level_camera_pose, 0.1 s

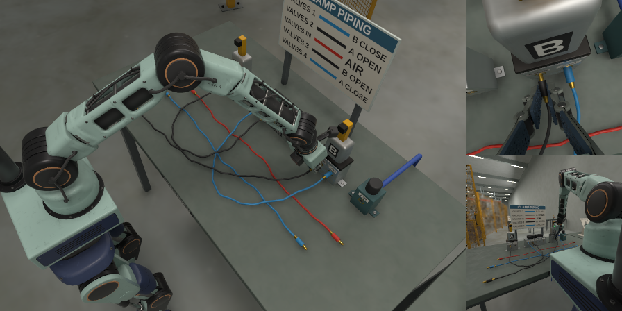R 256 942 643, 31 92 23, 60 0 -80, 12. Base. Camera 1008, 0 81 59, 100 0 0
R564736411531592523560500420012 B500500500

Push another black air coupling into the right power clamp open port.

R566735412531592524560500420000
